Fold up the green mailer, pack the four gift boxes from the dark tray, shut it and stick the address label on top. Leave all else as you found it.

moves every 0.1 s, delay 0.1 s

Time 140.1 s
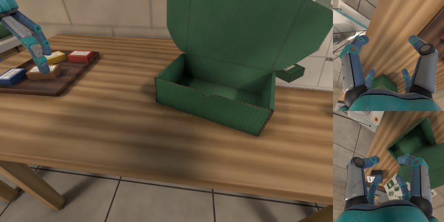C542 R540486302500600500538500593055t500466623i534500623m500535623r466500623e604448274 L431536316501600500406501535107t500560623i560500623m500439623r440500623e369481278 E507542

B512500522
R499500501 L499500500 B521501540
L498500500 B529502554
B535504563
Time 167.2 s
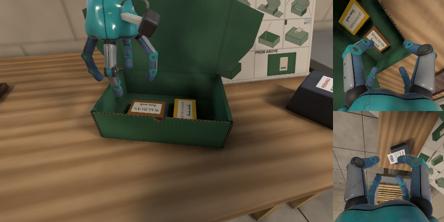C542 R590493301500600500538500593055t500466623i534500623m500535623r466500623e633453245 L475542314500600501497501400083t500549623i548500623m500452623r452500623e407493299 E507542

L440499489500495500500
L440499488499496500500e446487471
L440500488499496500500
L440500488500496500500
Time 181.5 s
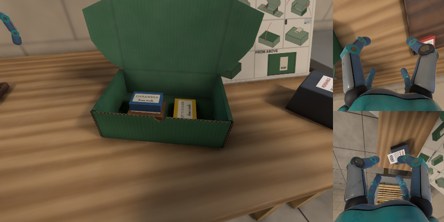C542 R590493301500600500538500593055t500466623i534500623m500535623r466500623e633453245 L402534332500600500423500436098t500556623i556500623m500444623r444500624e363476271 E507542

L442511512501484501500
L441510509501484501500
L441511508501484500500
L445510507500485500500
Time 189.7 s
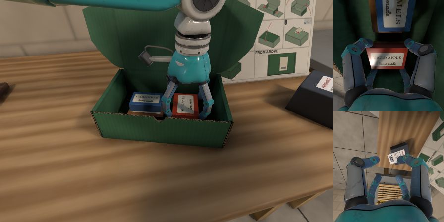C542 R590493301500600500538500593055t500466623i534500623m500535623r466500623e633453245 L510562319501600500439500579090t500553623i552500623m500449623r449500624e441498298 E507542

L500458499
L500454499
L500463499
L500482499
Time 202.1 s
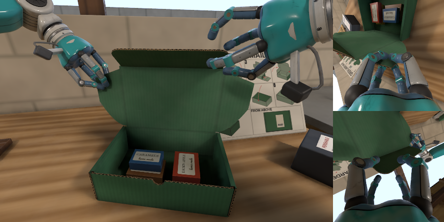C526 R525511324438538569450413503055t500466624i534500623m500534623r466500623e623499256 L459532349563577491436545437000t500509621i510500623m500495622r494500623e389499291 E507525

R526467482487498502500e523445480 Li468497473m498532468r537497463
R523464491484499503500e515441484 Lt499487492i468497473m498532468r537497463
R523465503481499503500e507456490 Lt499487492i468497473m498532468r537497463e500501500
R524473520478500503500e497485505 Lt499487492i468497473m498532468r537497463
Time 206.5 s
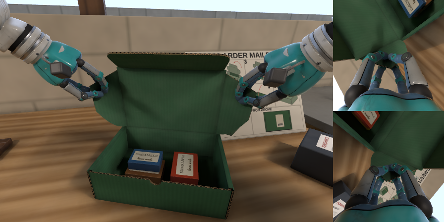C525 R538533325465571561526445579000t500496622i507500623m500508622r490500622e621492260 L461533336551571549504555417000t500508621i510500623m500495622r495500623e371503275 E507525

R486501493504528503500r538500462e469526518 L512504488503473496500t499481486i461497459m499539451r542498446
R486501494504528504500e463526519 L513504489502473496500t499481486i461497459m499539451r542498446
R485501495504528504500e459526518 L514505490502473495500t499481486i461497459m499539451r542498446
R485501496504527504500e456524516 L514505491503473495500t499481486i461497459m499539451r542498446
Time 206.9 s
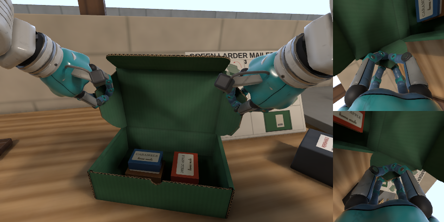C525 R534534322489565575558443558000t500496622i507500623m500508622r490500622e609503266 L465534332531565570540558429000t500508621i509500623m500495622r495500623e381516276 E507525

R485501498504527505500e455521513 L514505492502474495500t499481486i461497459m499539450r542498446
R487503496507524505500e459519509 L513507491505477495500t499481487i461497459m499539451r542498446
R489507491511518503500e468518503 L510511487509482495500t499481487i461497459m499539451r542498446
R492512486516512501500e478518498 L506516484514489495500t499481486i461497459m499539450r542498445
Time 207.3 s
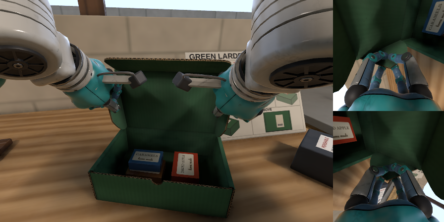C525 R529536321515560579579445527000t500496622i506500623m500508622r490500622e592513272 L469535329507559581569556453000t500508621i509500623m500495622r495500623e397528279 E507525

R494516483520505499500e487520492 L502521482519496497500t499481486i461497459m499539450r542498445
R497520482522501497500t501531470m501460456r537500463e494527484 L499524482521500499500t499481486i461497459m499539450r542498445
R498522484522499496500e497532478 L498526484522502499500t499481486i461497459m499539450r542498445
R499523485521497495500e499533474 L498528486522504500500t499481487i461497459m499539450r542498446
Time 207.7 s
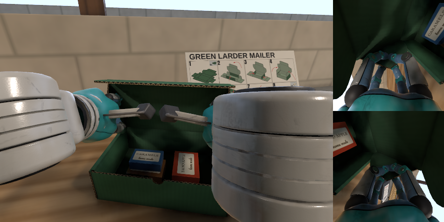C525 R526542314524535590580440502000t500496622i506500623m500508622r490500622e585522269 L470541322501535594577560477000t500508621i509500623m500495622r495500623e398536271 E507525

R500523487521496493500e502531472 L497528487522505502500t499481487i461497459m499539450r542498445
R500518490517496494500e501522478 L497523490516505503500t499481487i461497459m499539450r542498445
R499508495e501510489 L499513495507503502500t499481487i461497460m499539450r542498446
R499501499502499499500 Lt499481487i461497460m499539450r542498446
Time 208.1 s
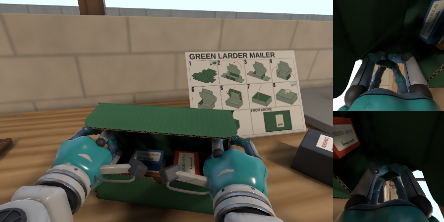C525 R526551309521505598575435487000t500496622i506500623m500508622r490500622e586534258 L468550317507505600576564492000t500508621i509500623m500495622r495500623e392539262 E507525

Rt501532470m501460456r537499464 Lt499481487i461497460m499539450r542498446
Rt501532470m501460456 Lt499481487i461497460m499539450r542498446
Rt500518487i475500481m501475482r522500485 Lt499481487i461496460m499539450r542498446
Rt500500499i499500500m500499500r501500500e500503497 Lt499481487i461496460m499539450r542498446
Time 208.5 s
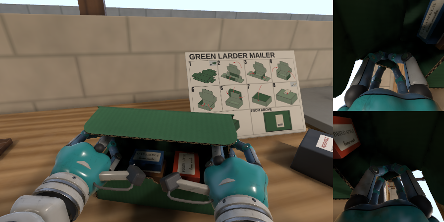C525 R526552308521503598575435486000t500496622i506500623m500508622r490500622e586535257 L468550317507503600576564492000t500508621i509500623m500495622r495500623e392539262 E507525

Rt500499500i501500500m500501500r499500500 Lt499482487i461496460m498539450r542498446
Rt500498500i503500500m500502500r497500500 Lt499482487i461496460m498539450r542498445
R500498500t500497499i503500499m500503499r497500499 Lt499482487i461496460m498539449r542498445
Rt500491499i508500499m500508499r492500499 Lt499482487i462496460m498539449r542498445
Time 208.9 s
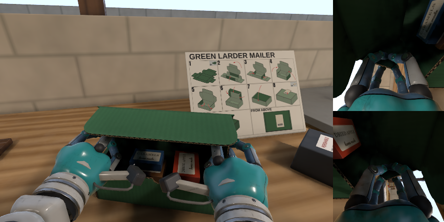C525 R526552308520503598575435487004t500493623i509500624m500510623r487500623e586536256 L468550317507503600576564492000t500508621i509500623m500495622r495500623e392539262 E507525

Rt500480499i516500500m500518499r482500500 Lt499482487i462496460m498539449r542498445
Rt500475500i523500500m500528498r471500499 Lt499482487i462496460m498539449r542498445
R500499500t500473501i527500501m500531499r462500498 Lt499482487i462496460m498539449r542498445
Rt500476501i527500500m500526500r470500499 Lt499482487i462496460m498539449r542498445
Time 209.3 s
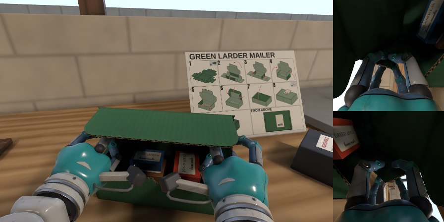C525 R526551308520503598575435487037t500475622i522500623m500525622r472500622e586536256 L468551317507503600576564492000t500508621i509500623m500495622r495500623e392540262 E507525

Rm500514501r486500501 Lt499482487i462496460m498539449r542498445
Rr500500501 L501501500500500501500t499482487i462496460m498539449r542498445
Lt499482487i462496460m498539449r542498445
Rr504500501 Lt499482488i462496460m498539449r542498445
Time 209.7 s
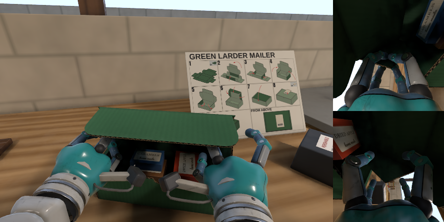C525 R526551308520503598575435487083t500452623i547500623m500549623r446500622e586536256 L468551317508503600576564492000t500508621i509500623m500495622r495500623e392540262 E507525

Re500503497 Lt499482488i462496460m498539449r542498445
Lt499482488i462496460m498539449r542498445
Rr501500500e501506493 Lt499482488i462496460m498539449r542498445
Re501507491 Lt499482488i462496461m498539449r542498445
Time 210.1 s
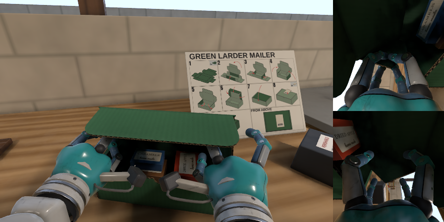C525 R526551308521504598575435487084t500451623i549500623m500549623r450500623e586536255 L468551316508503600576564492000t500508621i509500623m500495622r495500623e392540262 E507525

R498498490500501500500e499512485 Lt499482488i462496461m498539449r542498445
R494498476e494520475 Lt499482488i462496461m498539449r542497445
R501500468500497500500e508520467 Lt499482488i462496461m498539449r542497445
R517502469499488500500e538507466 Lt499482488i462496461m498539449r542497445
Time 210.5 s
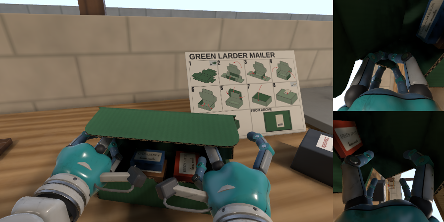C525 R525551304521504598575435486084t500451623i549500623m500549623r451500623e585542248 L468551316508503600576564492000t500508621i509500623m500495622r495500623e392540262 E507525

R532503478494481500500e563484477 L500501500t499483488i462496461m498539449r542497445
R541500491487479501500e576460490 Lt499483488i462496461m498539449r542497445
R537494505480485503500e563454497 Lt499483488i462496461m498539449r542497445
R525487515475496503500 Lt499483488i462496461m498539449r542497445
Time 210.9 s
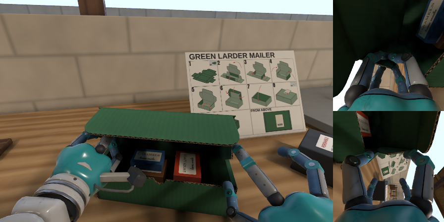C525 R536552294497514599576436511084t500451623i549500623m500549623r451500623e609536238 L468551317508503600576565492000t500508621i509500623m500495622r495500623e392540262 E507525

R516484521472503502500 Lt499483488i462496461m498539449r542497445
R513483522471505502500e505468530 Lt499483489i462496461m498539449r542497445
R512483522470506501500e502465534 Lt499483489i462496461m498539449r542497445
R512483522470506501500e499465531 Lt499483488i462496461m498539448r542497444
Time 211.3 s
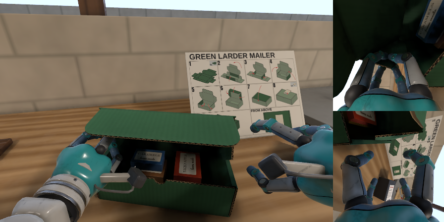C525 R545547302495551586579449535084t500451623i549500623m500549623r451500623e619521246 L469551316508503600576565492000t500508621i509500623m500495622r495500623e392540262 E507525

R512482523469506501500e496466529 Lt499483488i462496461m498539448r542497444
R512481524467507502500e492468528 Lt499483488i462496461m498539448r542497444
R505478523465507502500e481469533 Lt499483488i462496461m498539448r542497444
R495473521462505502500 Lt499483488i462495461m498539448r542497444
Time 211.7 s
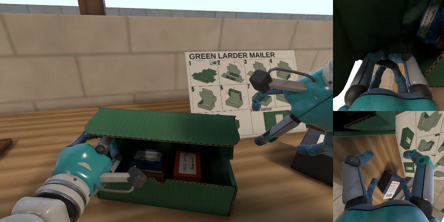C525 R550540312501584554584470546084t500451623i549500623m500549623r451500623e617506259 L468551316508503600576565492000t500508621i509500623m500495622r495500623e392540262 E507525

R478470512466502502500e461465540 Lt499483488i462495461m498539448r542497444
R462469500474499502500e461458535 Lt499483488i462495461m498539448r542497444
R454470492482497501500e461456529 Lt499483489i462495461m498539448r542497444
R451473489486496501500e459466523 Lt499483489i462495461m498539448r542497444
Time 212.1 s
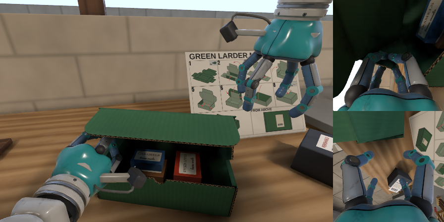C526 R542528316499600509586497551084t500451623i549500623m500549623r451500623e602490275 L468551316508503600576565492000t500508621i509500623m500495622r495500623e392540261 E507525

R451475488487496501500e458470518 Lt499483489i462495461m498539448r542497444
R451476488488496501500e454475515 Lt499483489i462495461m498539448r542497444
R452488492490497501500e453490511 Lt499483488i462495461m498539448r542497444
R453506497493498501500e455504507 Lt499483489i462495462m498539448r542497444
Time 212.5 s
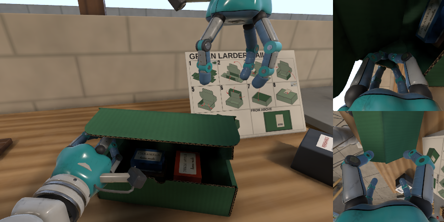C525 R520517311498599488583509556084t500451623i549500623m500549623r451500623e584476284 L468551316508503600576565492000t500508621i509500623m500495622r495500623e392540262 E507525

R461524503496499501500e461511504 Lt499483489i462495462m498539448r542497444
R469534506 Lt499483489i462495462m498539448r542497444
R481535503 Lt499483489i462495462m498539448r542497444
R492531498 Lt499484489i462495462m498539448r542497444
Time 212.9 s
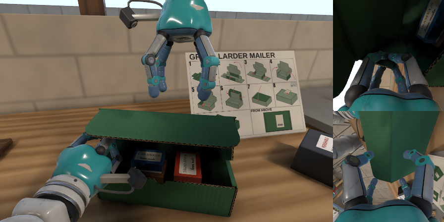C525 R503526312497598480581514556084t500451623i549500623m500549623r451500623e566480286 L469551316508503600576565492000t500508621i509500623m500495622r495500623e392540262 E507525

R498519497 Lt499484489i462495462m498539448r542497444
R500508498 Lt499484489i462495462m498539448r542497444
Lt499484489i462495462m498539448r542497444
Lt499484489i462495462m498539448r542497444
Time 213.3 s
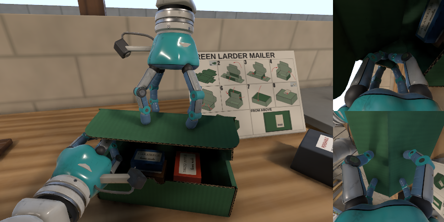C525 R501535311497598481581514556084t500451623i549500623m500549623r451500623e564485285 L468551316508503600576565492000t500508621i509500623m500495622r495500623e392540262 E507525

Lt499485491i463497465m499538455r541498448
Lt500493496i481498488m498522483r524498482
Lt500501500i501500500m500500501r500500501
Lt500502500i502500500m500498500r499500500
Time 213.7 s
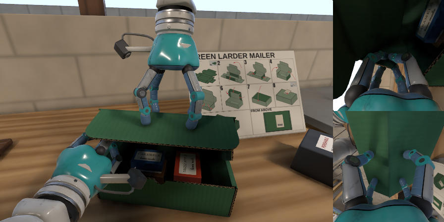C525 R501535311497598481581514556084t500451623i549500623m500549623r451500623e564485285 L468551316508503600576565492001t500509621i509500623m500495622r495500623e392540262 E507525

Lt500503500i503500500m500497500r498500500
Lt500504500i503500500m500497499r497500499
Lt500511501i510500500m500487500r486500499
Lt500521501i519500499m500476499r475500497
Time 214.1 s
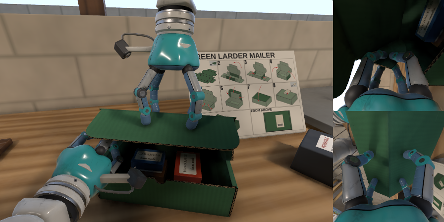C525 R501535311497598481581514556084t500451623i549500623m500549623r451500623e564485285 L468552317507504600576565492007t500512621i513500623m500491623r491500624e392540262 E507525

Lt500526502i524500500m500469499r464500496
Lt500528501i527500500m500470500r465500497
Lt500523500i525500500m500475500r475500500
Rr501500500 Lt500513500i517500500m500485501r488500502
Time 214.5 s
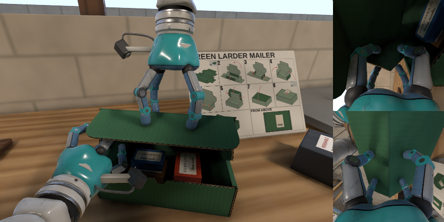C525 R501535311497598481581514556084t500451623i549500623m500549623r450500623e564485285 L468552317508504600576565492062t500539623i535500623m500463622r460500621e392540262 E507525

hold
hold
Lm500499500
hold
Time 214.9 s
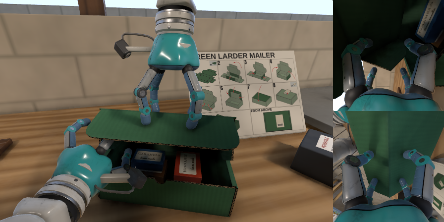C525 R501535311497598481581514556084t500451623i549500623m500549623r451500623e564485285 L468552317508503600576565492089t500552623i551500623m500449623r448500623e392540262 E507525

hold
L500499498
hold
L499498487500501500500
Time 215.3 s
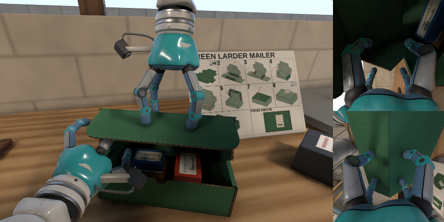C525 R501535311497598481581514556084t500451623i549500623m500549623r451500623e564485285 L468552316507503600576565492090t500552623i552500623m500448623r448500623e392540261 E507525

L497498472500502500500
L485502465497503502500e480498484
L470504469495505504500e464485485
L458504483490507506500e450466490
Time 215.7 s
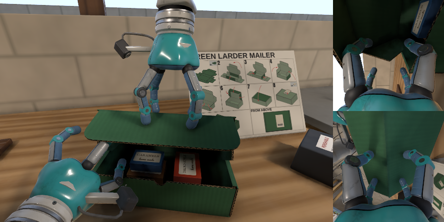C525 R501535311497598481581514556084t500451623i549500623m500549623r451500623e564485285 L466552307510505599575565489089t500551623i551500623m500448623r448500623e388540257 E507525

L453505498485510510500e444447497
L463502516481513514500e454435513
Rr501500501 L479496532478515516500t500506499e471430528
L490492542477516518500t500508500e485429534
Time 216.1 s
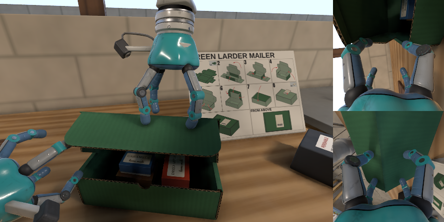C525 R500535311497598481581514556085t500451623i549500623m500549623r451500623e564485286 L450553306523526594563570465084t500546623i551500623m500448623r448500623e367519257 E507525

L494491543478515518500t500507500e495433532
L496489543480514517500i505500499e504440530
Ri493500501r503500501 L498486543481513516500e511445530
Ri489500501 L500485544482512514500t500498500i508500499e516452529
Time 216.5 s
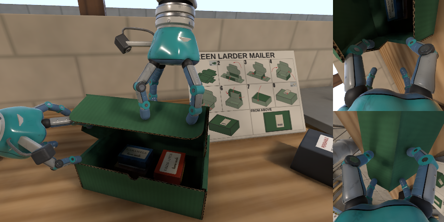C525 R501533312496598481583514554085t500451623i558500622m500549623r448500623e564484286 L448551321535559573534565432094t500556623i547500624m500448623r448500623e364492270 E507525

R500507497500496500500i493500502m500499500r504500501 L502485545484511513500t500495500e524457531
Rt500510500i481500502m500487500r515500500 L508485546486511510500t500492500i508500498
Rt500520497i466500499m500472495r529500496 L517484551489509506500t500490500
Rt500529493i451500492m500460488r541500488 L526485553492507502500t500493500
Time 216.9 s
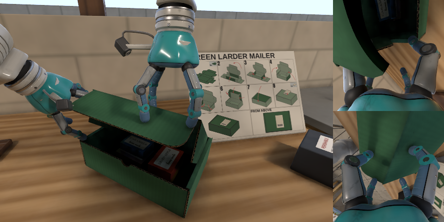C526 R501534312496598482582513555081t500452623i560500622m500547623r450500624e564485285 L450548339534580550510550414095t500557623i553500623m500448623r448500623e373475282 E507525

Rt500523494i453500489m500471490r532500489 L531485554494504498500t500499501i499500500m500501500r501500500
Rt500507499i478500496m500496500r507500499 L533488551496501496500t500496501i484500502m500509500r509500500
Rt500490504i509500504m500517507r485500506 L537497545496500496500t500490500i474500502m500517499r518500499
Rt500483505i522500509m500523508r478500508 L540508536t500486499i467500501m500522498r523500498
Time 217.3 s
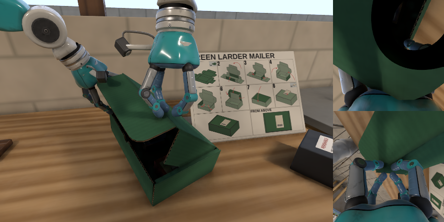C525 R501535312496598482582514556022t500477618i514500614m500513615r486500615e565485285 L462545360539584539502541409086t500550623i563500621m500450623r450500623e390475295 E507525

Rt500491503i526500509m500518505r482500505 L543521525499496499500t500505500i486500503m500493500r493500500e550521518
Rt500488501i538500507m500518502r481500502 L545530517t500511500i482500504e552520515
Rt500488501i542500504m500516501r483500501 L547535513t500514500i482500503e554519511
Ri533500500m500506500 L548539504t500514501i478500504e552517507
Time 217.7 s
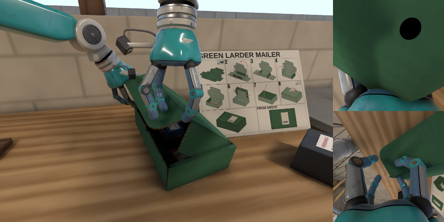C525 R502533312498598482582512556071t500461623i532500622m500546623r464500623e565484286 L478551370546583530505532405072t500542623i564500620m500456624r456500623e408485302 E507525

Ri513500499m500489502 L551540497t500514501i475500504e551513505
Ri495500500m500473505 L551537491t500514500i472500504e547507503
Ri489500501m500471505 L547534486t500515500i468500504
Rm500490501 L531533486t500513499i470500503
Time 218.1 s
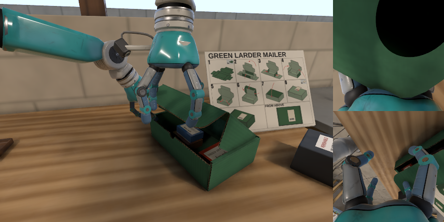C525 R501535312498598482582512556093t500451624i559500623m500558622r451500623e565485286 L492560371550581531512529405086t500549623i561500621m500449623r449500623e421494303 E507525

Rm500499500 L513533490i477500501
Ri497500500
hold
Li480500499
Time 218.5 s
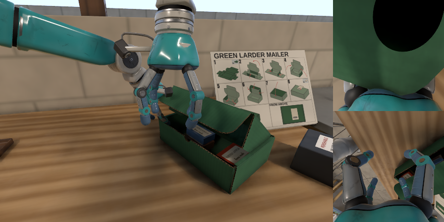C525 R501535312497598481581513557084t500451624i550500623m500548623r451500623e565485286 L499560368549581533509533406091t500553623i551500624m500449623r449500623e424493303 E507525

L503531495506501512500t500507500
L502525496505501510500i481500499
L502518497504500508500
L501511498504499506500
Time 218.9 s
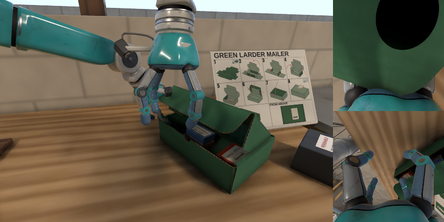C525 R501535311497598481581513557084t500451624i549500623m500549623r451500623e564485286 L499560368550581531508532406090t500552623i549500624m500449623r449500623e424493303 E507525

L500504499504499504500t500507499i484500499
L500498500503498502500i485500499
L499495501502498502500i486500499
L499495501t500503499i488500499
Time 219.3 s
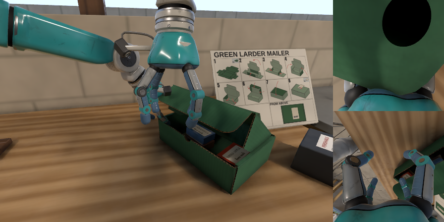C526 R501535311497598481581514557084t500451624i549500623m500549623r451500623e564485285 L499560367551580531508532405093t500556623i547500624m500449623r449500623e422493302 E507525

Lt500499500i490500499
L501498501501499501500t500496500i492500499
Lt500495501i493500499
Lt500495501i494500499
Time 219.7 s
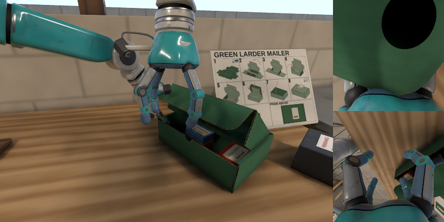C526 R501535311497598481581514557084t500451624i549500623m500549623r451500623e564485285 L499559367551580531508532406095t500557623i546500624m500449623r449500623e422492303 E507525

Li495500499
R503490501500503500500 Lt500498500i496500499
R510471506500510500500 Li497500499
R519458512501517500500 Li498500499
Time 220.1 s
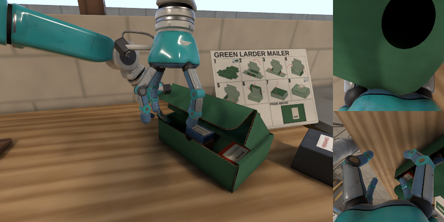C526 R501533312497598481582514555084t500451624i549500623m500549623r451500623e565484285 L499559367551580531508532406090t500552624i546500624m500449623r449500623e422492303 E507525

R529460518501523500500 Li499500499
R536473524501526500500 Li499500499
R541491532500527500500 Li500500499
R541509534500526500500e521501497 L501499498499499500500i501500500
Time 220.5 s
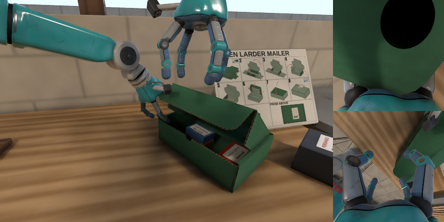C526 R513518320491598484595513527084t500451624i549500623m500549623r451500623e574477285 L499559367550580532508532406089t500552623i547500623m500449623r449500623e422492303 E507525

R536526530500526500500 L501498495495500498500i501500500
R526535519500521500500 L501497492492500496500i502500500
R511534507500511500500 L501498491491500496500i503500500
R501523500 L500498491491501496500
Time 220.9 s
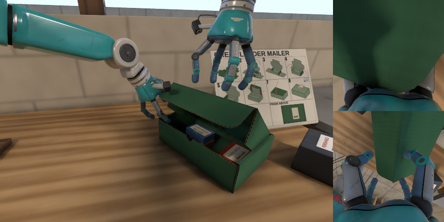C526 R528528332486598488599513490084t500451624i549500623m500549623r451500623e582481284 L499558365553581526508525404089t500552623i548500623m500449623r449500623e422493302 E507525

R498510498 L499498491490501496500i503500500
L497499491491501497500i503500500
R500499499 L494500491492501499500
L490501492494501500500i501500500
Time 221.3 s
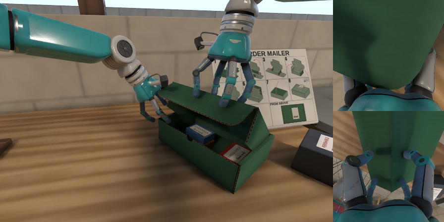C526 R528534332485598488598513487084t500451624i549500623m500549623r451500623e582485283 L499558362557581513508510401089t500552623i551500623m500449623r449500623e422496302 E507525

L488502493496501502500
L487503493498503504500
L486503493500506506500e496496501
L487505495502508506500e498495501
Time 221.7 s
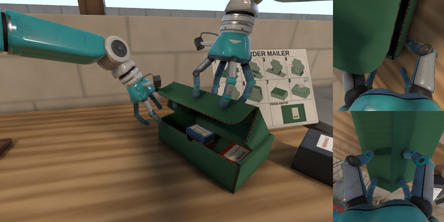C526 R528534332485598488598513487084t500451624i549500623m500549623r451500623e582485283 L494560359555583506505504400089t500551623i552500623m500449623r449500623e419496301 E507525

L489506497504509506500
L493505498504508505500
hold
L499499499501501501500
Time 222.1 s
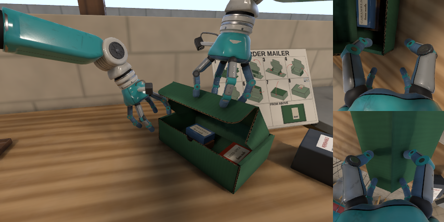C526 R528535332485598488598513487084t500451624i549500623m500549623r451500623e582485283 L489563357548588504492508401089t500551623i552500623m500449623r449500623e419494302 E507525

hold
hold
R498501498502500498500 L499507501501503502500
R497504497504500495500 L497515503502505503500
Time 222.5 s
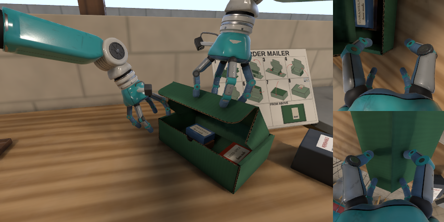C526 R528535332485598488598513487084t500451624i549500623m500549623r451500623e582485283 L489563357548588504491509401089t500551623i552500623m500449623r449500623e419494302 E507525

R496506496505500494500 L496517503
R495506496505499495500 L494514501501501501500
R495503495504497497500 L490508496501498501500
R493500495502495498500 L487502491501496500500
